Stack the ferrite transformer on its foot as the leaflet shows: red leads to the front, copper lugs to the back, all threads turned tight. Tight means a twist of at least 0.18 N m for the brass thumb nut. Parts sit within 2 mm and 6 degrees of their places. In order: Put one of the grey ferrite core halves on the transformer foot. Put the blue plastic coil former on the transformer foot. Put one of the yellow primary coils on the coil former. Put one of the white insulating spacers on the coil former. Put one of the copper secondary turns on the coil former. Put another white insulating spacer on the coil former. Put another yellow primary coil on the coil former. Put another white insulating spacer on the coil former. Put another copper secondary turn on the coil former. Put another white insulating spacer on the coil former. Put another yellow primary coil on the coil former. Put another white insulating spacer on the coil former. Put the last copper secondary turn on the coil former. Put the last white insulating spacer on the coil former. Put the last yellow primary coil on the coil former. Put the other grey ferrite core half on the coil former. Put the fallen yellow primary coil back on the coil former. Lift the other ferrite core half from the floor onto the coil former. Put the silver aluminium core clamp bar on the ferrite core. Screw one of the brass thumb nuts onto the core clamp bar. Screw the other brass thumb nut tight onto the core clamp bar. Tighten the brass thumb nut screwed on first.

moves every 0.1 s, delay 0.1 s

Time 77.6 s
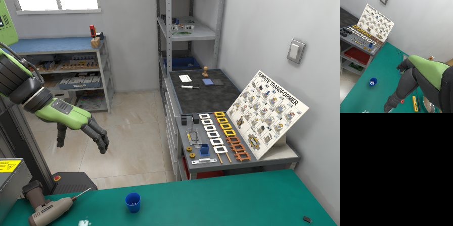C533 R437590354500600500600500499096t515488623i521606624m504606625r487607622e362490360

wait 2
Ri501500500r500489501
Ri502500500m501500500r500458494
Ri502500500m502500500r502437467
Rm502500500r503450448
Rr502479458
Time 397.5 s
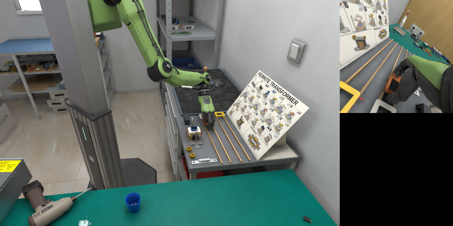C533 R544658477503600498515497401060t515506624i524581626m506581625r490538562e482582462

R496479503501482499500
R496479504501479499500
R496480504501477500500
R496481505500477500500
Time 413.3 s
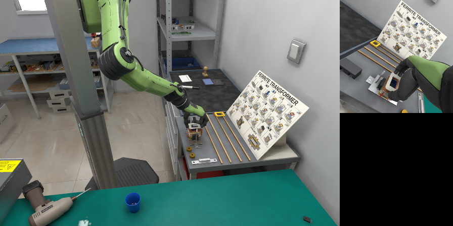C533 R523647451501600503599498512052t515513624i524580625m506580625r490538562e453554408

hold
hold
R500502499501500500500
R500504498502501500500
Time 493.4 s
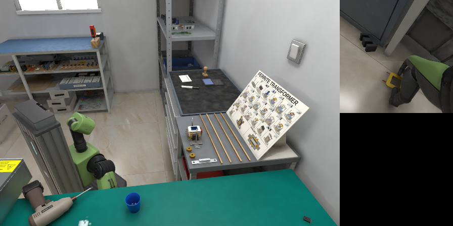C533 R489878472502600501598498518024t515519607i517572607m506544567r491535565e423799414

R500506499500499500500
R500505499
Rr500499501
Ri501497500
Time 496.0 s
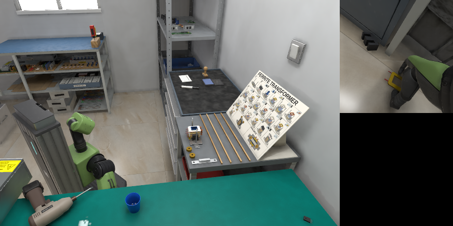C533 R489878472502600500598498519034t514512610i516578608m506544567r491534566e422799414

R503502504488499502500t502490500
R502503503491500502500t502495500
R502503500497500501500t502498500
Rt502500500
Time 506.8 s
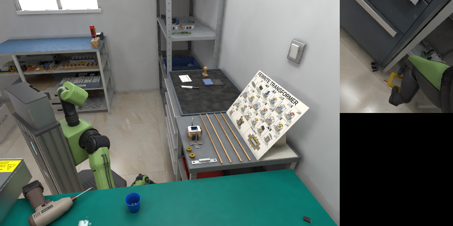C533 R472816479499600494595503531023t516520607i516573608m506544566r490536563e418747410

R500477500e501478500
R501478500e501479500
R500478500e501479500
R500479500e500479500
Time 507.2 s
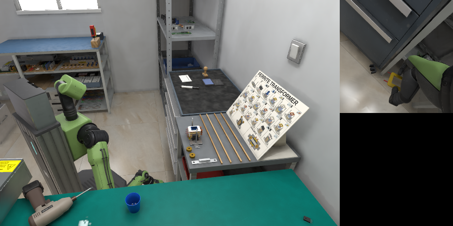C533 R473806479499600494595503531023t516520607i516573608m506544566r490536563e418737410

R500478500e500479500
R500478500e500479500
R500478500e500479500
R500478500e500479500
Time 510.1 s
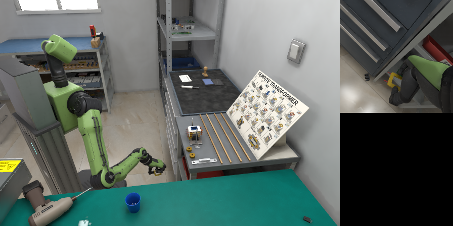C533 R473759479499600494595503531023t516520607i516573608m506544566r490536563e417689410

R500474500e502477498
R500473500e502476498
R500476500e501477499
R500477500e500478500
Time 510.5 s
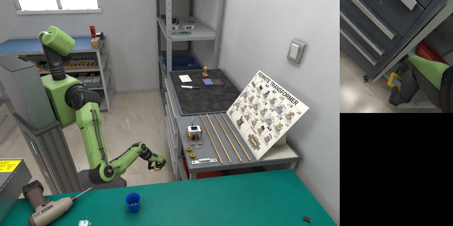C533 R473748479499600494595503531023t516520607i516573608m506544566r490536563e418679410

R500478500e500479501
R500477501e500478500
R500478501e500479500
R500478500e500479500
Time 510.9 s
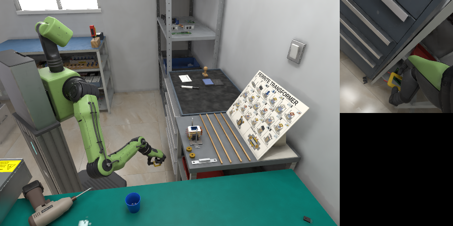C533 R473738479499600494595503531023t516520607i516573608m506544566r490536563e418669410

R500478500e500478500
R500477500e500478500
R500477500e501478500
R500478500e500479500
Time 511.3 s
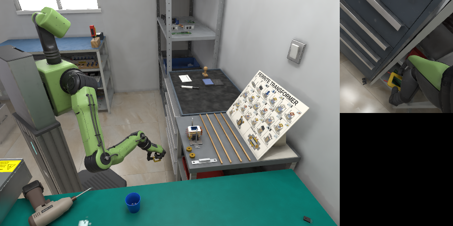C533 R473728479499600494595503531023t516520607i516573608m506544566r490536563e418660410

R500478500e500478500
R500477500e500478500
R500476500e501477499
R500478500e500478500
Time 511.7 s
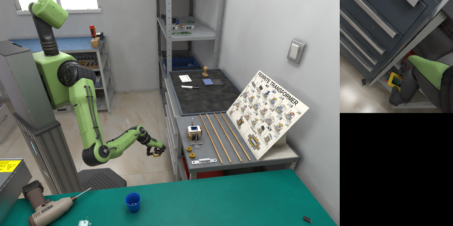C533 R473718479499600494595503531023t516520607i516573608m506544566r490536563e418650410

R500478500e500478500
R500477500e501478500
R500477500e500478500
R500478500e500478500
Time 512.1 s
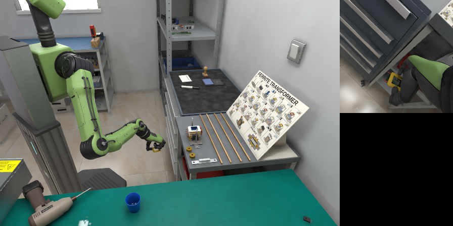C533 R473709479499600494595503531023t516520607i516573608m506544566r490536563e418640410

R500477500e500478500
R500477500e500478500
R500477500e500478500
R500476500e501478500
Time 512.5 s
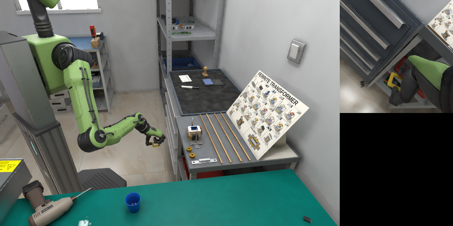C533 R473699479499600494595503531023t516520607i516573608m506544566r490536563e418630410

R500477500e500478500
R500477500e500478500
R500478500e500479501
R500478501e500479500
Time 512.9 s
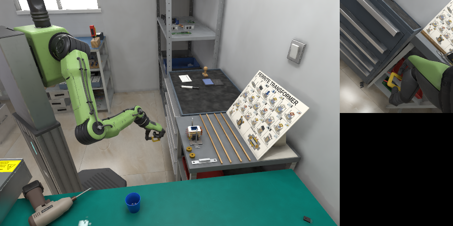C533 R473689479499600494595503531023t516520607i516573608m506544566r490536563e418620410

R500479500e500479500
R500478500e500478500
R500477500e500478500
R500476500e501478500
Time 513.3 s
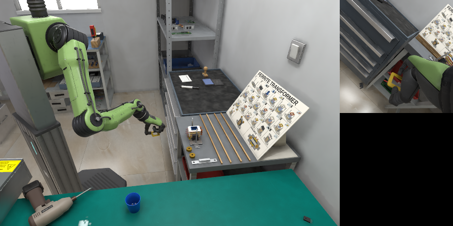C533 R473679479499600494595503531023t516520607i516573608m506544566r490536563e418611410

R500477500e500478500
R500480500e499479501
R500483500e498481502
R500486500e498484502
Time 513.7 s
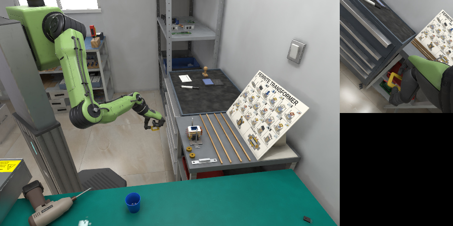C533 R473672479499600494595503531023t516520607i516573608m506544566r490536563e417603410

R500489500e499489501
R500493500e500493500
R500496500e500497500
hold
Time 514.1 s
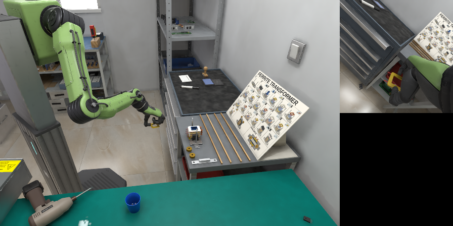C533 R473668479499600494595503531023t516520607i516573608m506544566r490536563e417598410

hold
R500498501
R501494505
R504489510500500499500
R506484514499501498500
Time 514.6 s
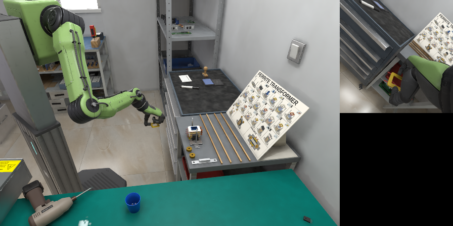C533 R473666481499600494595502531023t516520607i516573608m506544566r490536563e418599411

R507481516
R507480518499501498500
R507480518500501498500
R507480518500502499500
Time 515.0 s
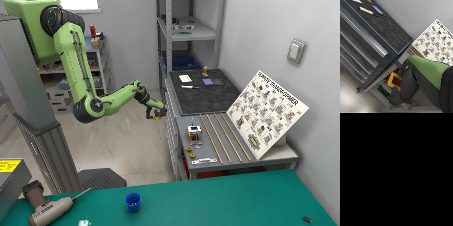C533 R476658488502600493595500530023t516520607i516573608m506544566r490536563e420602417

R508480518500502499500
R508480518500501499500
R508480518500501499500
R508480518500501499500
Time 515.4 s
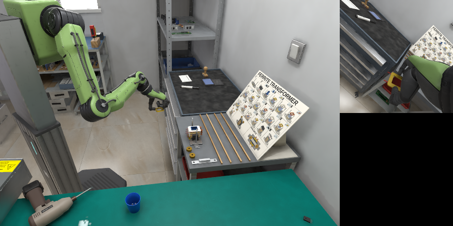C533 R480650495504600493596499527023t516520607i516573608m506544566r490536563e423606425

R508480518
R507480518
R508479517
R508479517500501500500
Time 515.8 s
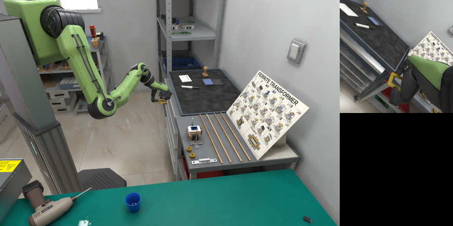C533 R483641503504600493596498527023t516520607i516573608m506544566r490536563e427609435

R508480518
R508480518
R508480517
R508481516501499500500
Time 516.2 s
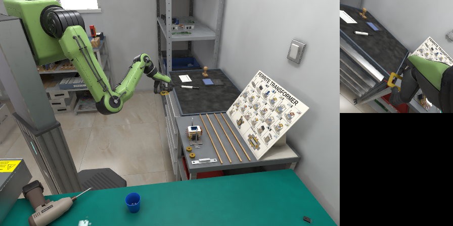C533 R487632511504600493597498526023t516520607i516573608m506544566r490536563e431611446

R507483515
R505486512
R504489509
R502494505
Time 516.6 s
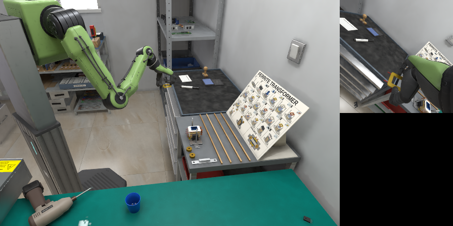C533 R489625517504600494596498527023t516520607i516573608m506544566r490536563e435611454

hold
R500500500
hold
hold
B500500492
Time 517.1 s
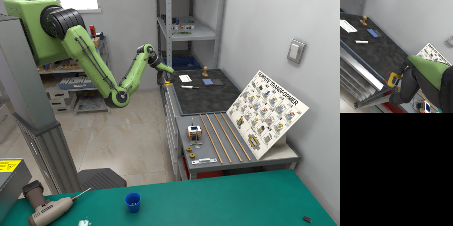C533 R490624517504600494596498527023t516520607i516573608m506544566r490536563e435611455

B500500478
B500500462
R500500498 B500500449
B500500438
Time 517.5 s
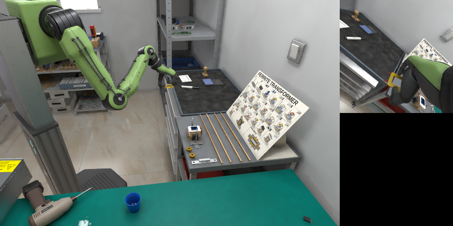C533 R493625503503600494599498517023t516520607i516573608m506544566r490536563e432611446

B500500432
B500500429
B500500430
B500500434
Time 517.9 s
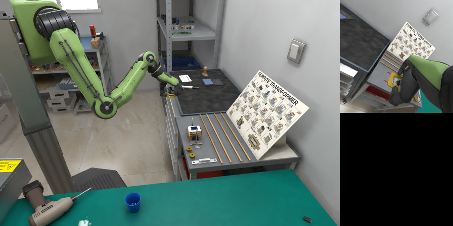C533 R496625473502600493600498496023t516520607i516573608m506544566r490536563e424611430

B500500443
B500500454
B500500468
B500500484
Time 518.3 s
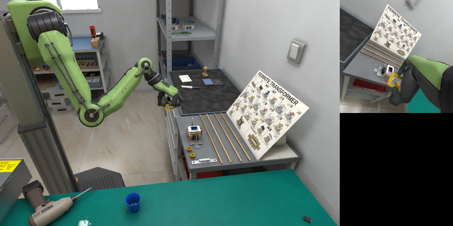C533 R493625452501600493598498482023t516520607i516573608m506544566r490536563e416611420

R500499502
hold
hold
hold
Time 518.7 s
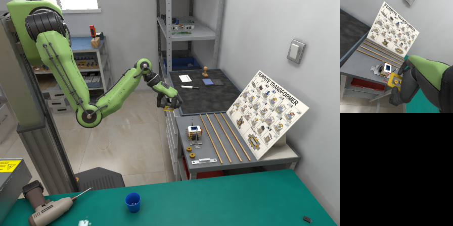C533 R493624452501600493598498481023t516520607i516573608m506544566r490536563e416611420

R500500499
hold
hold
hold
R500502500
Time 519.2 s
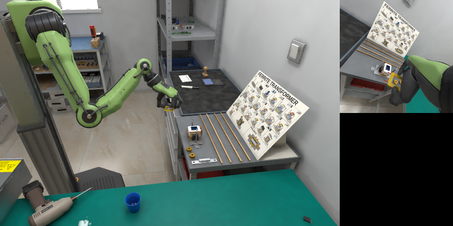C533 R493624452501600493598498481023t516520607i516573608m506544566r490536563e416611420

R500508500e500509500
R500516500e501518500
R500523501e500523500
R500527501e498523500
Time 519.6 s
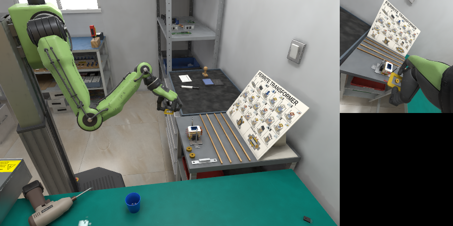C533 R493631452501600493598498481023t516520607i516573608m506544566r490536563e416617420

R500527501e497523500
R500524501e499522500
R500521501e500522500
R500521500e500522500
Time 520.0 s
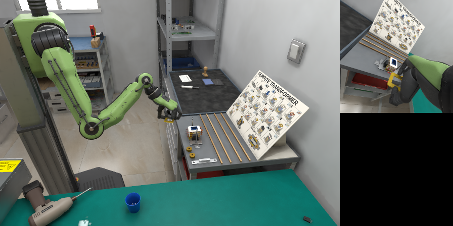C533 R493642452501600493598498481023t516520607i516573608m506544566r490536563e415627420

R500517500e502521500
R500510500e503514501
R500502501
hold
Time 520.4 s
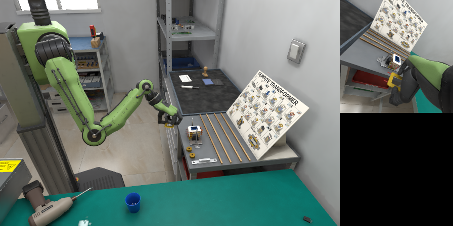C533 R493647452501600493598498481023t516520607i516573608m506544566r490536563e416633420

hold
hold
hold
R500493500
R501486502
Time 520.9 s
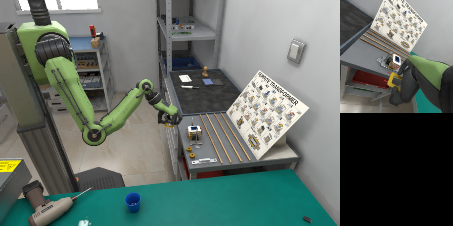C533 R493647452501600493598498481023t516520607i516573608m506544566r490536563e417633420

R506483506
R512484509501499500500
R516489512501499501500
R518494514502498501500
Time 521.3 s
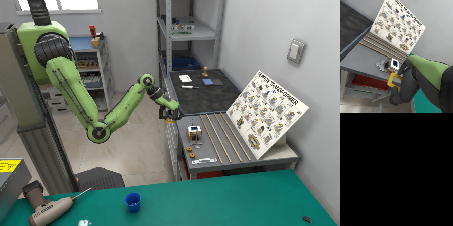C533 R497640455501600493598498482023t516520607i516573608m506544566r490536563e423632426

R518499515503498501500
R518501516503498500500
R519502515503498500500
R519502515502497500500
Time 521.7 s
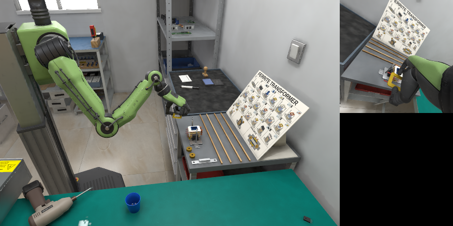C533 R504639460500600497599500484023t516520607i516573608m506544566r490536563e427631432

R518503515502497500500
R518503515502498500500
R518502515502498500500
R518502516502497500500
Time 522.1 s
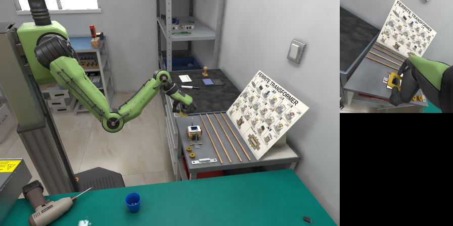C533 R513641468499600501599501488023t516520607i516573608m506544566r490536563e433628440

R519503516502497500500
R519503515502497500500
R518502515502497500500
R518502515501497500500
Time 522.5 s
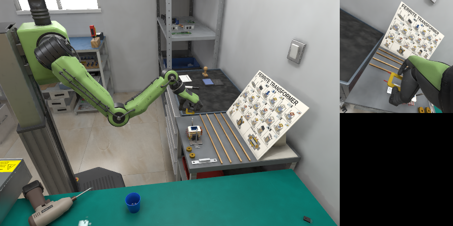C533 R521642475498600503600502493023t516520607i516573608m506544566r490536563e438625447

R518502515501497499500
R518503515501496499500
R518503515501496499500
R519503516501497500500
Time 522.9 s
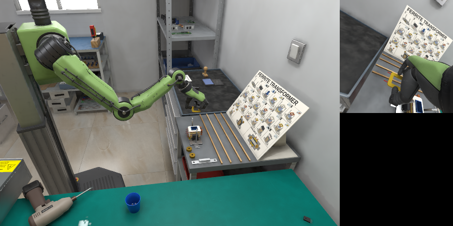C533 R529643481498600505600502498023t516520607i516573608m506544566r490536563e443621453

R518504516501497500500
R517506515501497499500
R516510513501497499500
R515513512501497499500
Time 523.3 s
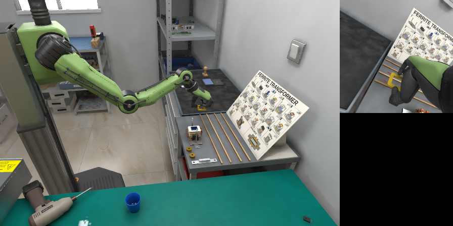C533 R537646488498600506600502503023t516520607i516573608m506544566r490536563e448615458

R511517509500497499500
R508520506500497499500
R504521504500498499500
R502520502
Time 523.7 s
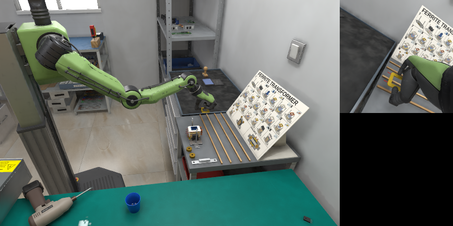C533 R541654492498600506600502508023t516520607i516573608m506544566r490536563e449613461

R500517500500499499500
R500511500
R499505500
hold
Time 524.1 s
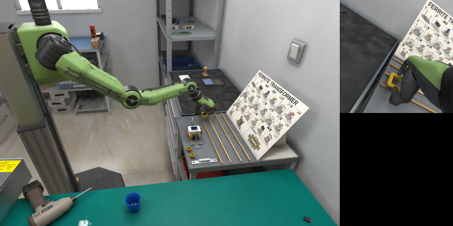C533 R542660492499600506600501509023t516520607i516573608m506544566r490536563e449613461

R500500500
hold
hold
R501504500500500499500
R502509501500499498500
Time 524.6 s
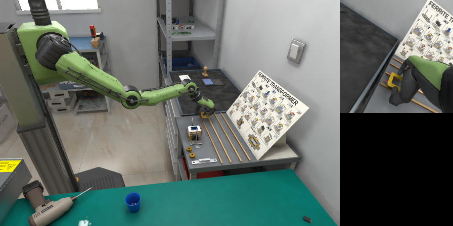C533 R542661492500600506600500509023t516520607i516573608m506544566r490536563e449613461

R501509501
R500506500
R500503500
hold
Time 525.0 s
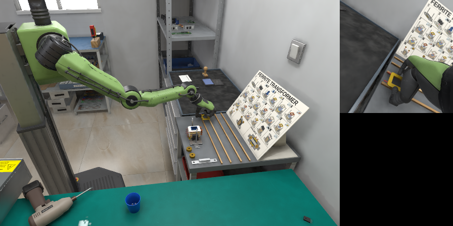C533 R542664492501600506600499510023t516520607i516573608m506544566r490536563e449614461

hold
Rt500502500i500498500
Rt500501500i500499500
Rt500499500i500501500
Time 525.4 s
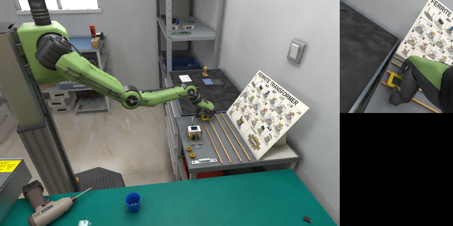C533 R542664492501600506600499510023t516520607i516573608m506544566r490536563e449614461

Rt499497500i500502500
Rt499496500i499504500
Rt500496500i500504499m500500503r500502501
Rm500500505r500503502
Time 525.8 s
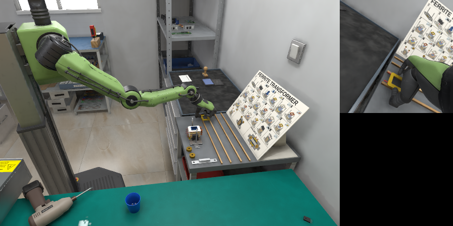C533 R542664492501600506600499510029t515517607i516577608m506544567r490537563e449614461

Rm500500506r500503502
R500499500m500500505r500502502
R500491500
R500483500
